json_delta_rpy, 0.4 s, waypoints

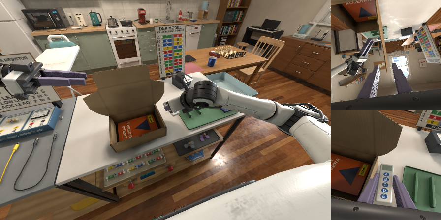R 523 -170 131, 64 14 -76, 22 -98 0, 39. L 599 165 304, 7 -96 -26, 100 7 0, 35. Base. Head -17 46. Camera 147 -24 520, 67 -21 -72, -30 -96 0

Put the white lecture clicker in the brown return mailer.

{"right": {"position": {"x": 9.9, "y": 120.8, "z": -15.7}, "rotation": {"roll": 0.1, "pitch": 0.1, "yaw": 5.9}, "grip": 0.00}, "left": {"position": {"x": 0.1, "y": 0.4, "z": -0.2}}, "head": {"pan": 0.1, "tilt": -0.2}}
